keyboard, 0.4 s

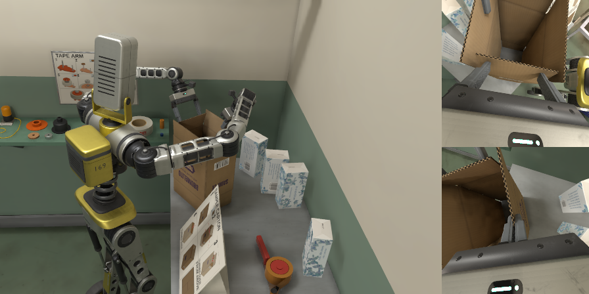R 84 1017 1657, -38 88 28, 75 12 65, 3. L -73 1008 1704, 38 79 -48, -78 0 -62, 100. Base. Camera 1400, 4 56 83, 100 -7 0

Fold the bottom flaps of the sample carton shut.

R> x3 L> d26 f20 s34
